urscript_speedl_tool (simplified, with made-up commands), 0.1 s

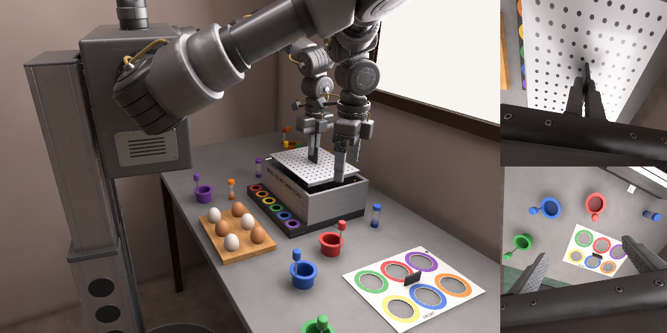R 217 366 762, 0 100 0, 49 0 87, 110. L 196 465 1085, 0 100 0, 91 0 42, 6. Base. Camera 1459, -1 43 90, 100 2 0

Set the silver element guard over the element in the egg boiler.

right: speedl(in_tool([0.000, 0.000, 0.000, 0.00, 0.00, 0.00]), a=5)
right: rq_move(0)
left: speedl(in_tool([0.002, 0.000, 0.083, 0.00, 0.00, 0.00]), a=5)
left: rq_move(255)
set_base([0.000, 0.000, 0.00])
